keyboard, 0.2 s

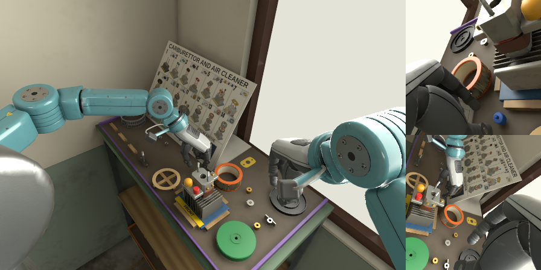R 147 356 283, 0 100 0, -16 0 99, 15, tips 15 26 124, 15 68 125, 6 43 74. L 1 564 533, 0 100 0, -98 0 19, 11, tips 15 -28 124, 15 -66 126, 6 -43 74. Base. Camera 620, 2 64 77, 100 -4 0

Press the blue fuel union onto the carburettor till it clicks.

L> a2 f17 s8
